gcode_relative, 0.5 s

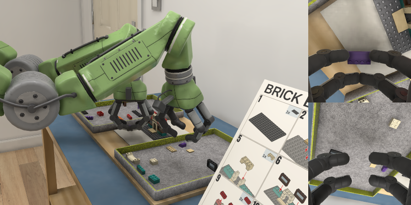R 523 -228 101, 22 10 -97, -42 91 0, 24, tips 18 -20 130, 18 20 130, -18 20 131, -18 -20 131. L 468 -20 50, 0 0 -100, 87 -49 0, 25, tips 19 19 132, 18 -21 131, -18 -6 131, -18 6 130. Base. Camera 113 -865 425, 43 85 -31, 89 -45 1

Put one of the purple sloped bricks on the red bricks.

T1 G91 G1 X0.0 Y0.0 Z0.0 A0.0 B0.0 C0.0 S23.9
T2 G91 G1 X23.0 Y4.9 Z16.3 A-0.5 B0.3 C24.9 S10.4
